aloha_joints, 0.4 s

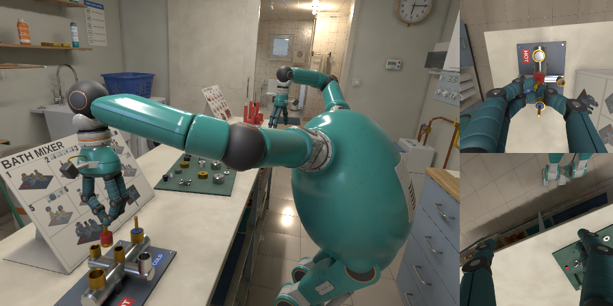R joints 138 93 -81 130 123 -96 -20, 345 -238 201, 0 -1 -100, 4 100 -1, 126, tips 0 -75 146, 12 74 147, -12 74 147. L joints 130 118 -98 66 -89 110 -13, 306 709 181, -14 5 -99, 96 25 -13, 0, tips 0 8 145, 12 -9 147, -12 -5 145. Torso joints 401. Base. Camera -169 1000 501, 51 -80 -33, -84 -55 5
[2.277, 2.056, -1.707, 1.148, -1.548, 1.923, -0.225, 0.00, 0.000, 0.008, 0.145, 0.012, -0.009, 0.147, -0.012, -0.005, 0.145, 2.406, 1.625, -1.411, 2.273, 2.144, -1.682, -0.346, 1.00, 0.000, -0.075, 0.146, 0.012, 0.074, 0.147, -0.012, 0.074, 0.147, 0.401, 0.000, 0.000, 0.000]

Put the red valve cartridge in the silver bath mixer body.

[2.247, 2.053, -1.721, 1.079, -1.553, 1.890, -0.245, 0.00, 0.000, 0.005, 0.144, 0.012, -0.002, 0.144, -0.012, -0.006, 0.144, 2.406, 1.625, -1.412, 2.273, 2.144, -1.682, -0.345, 1.00, 0.000, -0.075, 0.146, 0.012, 0.074, 0.147, -0.012, 0.074, 0.147, 0.401, 0.000, 0.000, 0.000]
